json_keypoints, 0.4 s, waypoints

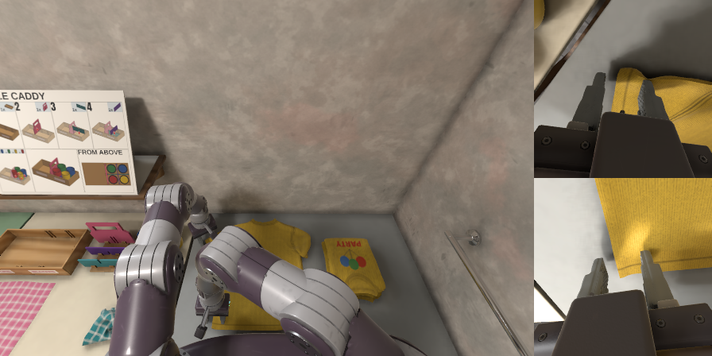R 258 171 807, -11 8 -99, 0 -100 -8, 41. L 546 251 810, 1 1 -100, 53 -85 0, 41. Base. Camera 25 3 1667, 72 0 -70, 0 -100 0
{"right": {"points": [271.2, 161.9, 926.0, 258.2, 201.4, 809.4, 258.4, 140.6, 804.7]}, "left": {"points": [544.9, 249.9, 930.1, 562.1, 224.9, 810.1, 529.6, 276.5, 810.1]}, "base": [0.0, 0.0, 0.000]}

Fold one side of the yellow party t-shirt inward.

{"right": {"points": [270.4, 162.3, 919.9, 257.6, 202.0, 803.3, 257.8, 141.2, 798.6]}, "left": {"points": [543.7, 247.4, 923.6, 561.2, 222.4, 803.6, 528.4, 273.9, 803.6]}, "base": [0.1, 0.0, 0.000]}
